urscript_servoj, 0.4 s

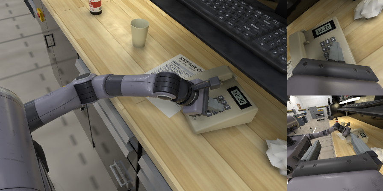R joints 76 50 -12 82 -48 88 -31, 421 -279 257, 14 99 -7, 99 -14 5, 94. L joints 87 13 -60 78 -135 74 5, 644 31 64, 78 -27 -56, -57 -70 -44, 0. Torso joints 299. Camera 173 -256 617, 39 57 -72, 85 -52 5
servoj([1.3242, 0.8751, -0.2143, 1.4325, -0.8329, 1.5363, -0.5382]) # right
rq_move(0) # right
servoj([1.5185, 0.2332, -1.0387, 1.3660, -2.3563, 1.2975, 0.0942]) # left
rq_move(255) # left
set_torso([0.299])

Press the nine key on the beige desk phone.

servoj([1.5281, 0.2354, -1.0357, 1.3732, -2.3496, 1.3083, 0.0969]) # left
rq_move(254) # left
